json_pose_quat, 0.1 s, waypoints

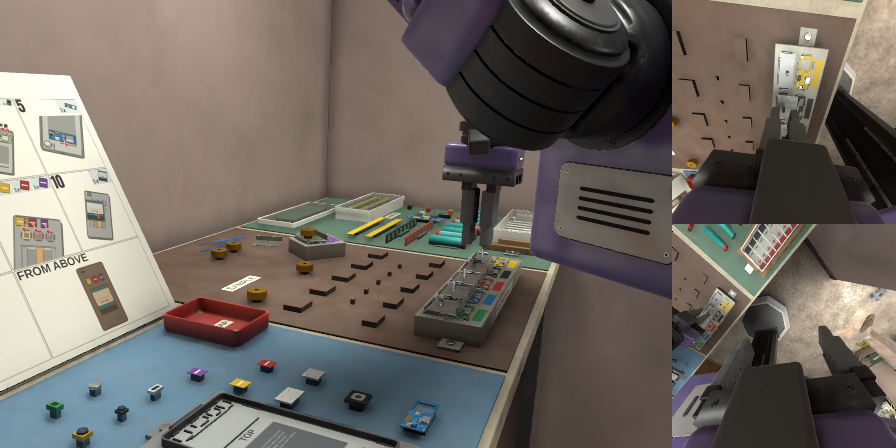R 337 -257 308, 0 0 -100, 0 -100 0, 94. L 345 15 72, 0 0 -100, -87 -50 0, 14. Base. Camera -241 587 252, 84 -50 -21, -50 -86 3
{"right": {"position": [0.337, -0.257, 0.308], "rotation": [0.001, -1.000, -0.001, -0.001], "gripper": 0.094}, "left": {"position": [0.345, 0.015, 0.072], "rotation": [0.001, 0.866, -0.500, -0.001], "gripper": 0.014}, "base": [0.000, 0.000, 0.000]}

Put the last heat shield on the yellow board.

{"right": {"position": [0.338, -0.257, 0.307]}, "left": {"position": [0.425, 0.053, 0.074], "rotation": [0.001, 0.795, -0.607, -0.001], "gripper": 0.013}}
